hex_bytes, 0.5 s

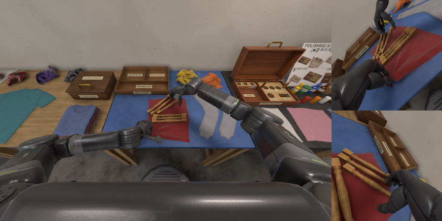R 67 579 492, 0 100 0, -63 0 78, 70, tips 15 4 125, 21 89 125, 4 89 125, -13 90 121, -27 90 109. L -95 588 253, 0 100 -1, -18 -1 -98, 0, tips 18 -47 125, 21 -61 126, 3 -46 125, -13 -47 122, -27 -49 109. Base. Head 0 54. Camera 623, 0 82 58, 100 0 0

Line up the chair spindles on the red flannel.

8617AB8607F77F77F3457800800800800800800800800800800800800800800800800800800800800800FFF800800800800800800800800800800800800800800800800800800800800
